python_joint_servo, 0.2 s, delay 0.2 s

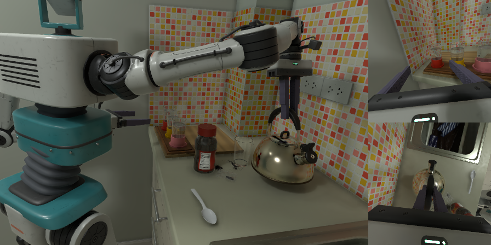R joints 140 70 -132 74 -88 110 131, 387 -600 239, -17 -18 -97, -71 70 0, 21. L joints -6 26 -50 131 133 42 56, 436 26 98, 92 -36 -13, -37 -93 -1, 128. Torso joints 386. Base. Camera -403 -654 437, 84 45 -32, 48 -87 5
right.servo_j([2.448, 1.224, -2.307, 1.291, -1.541, 1.913, 2.278])
right.gripper.move(0.021)
left.servo_j([-0.100, 0.454, -0.866, 2.282, 2.329, 0.741, 0.971])
left.gripper.move(0.128)
torso.move(0.386)
base.move(0.000, 0.000, 0.000)

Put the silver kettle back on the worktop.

right.servo_j([2.421, 1.253, -2.310, 1.320, -1.537, 1.904, 2.399])
right.gripper.move(0.000)
left.servo_j([-0.102, 0.456, -0.865, 2.282, 2.327, 0.739, 0.974])
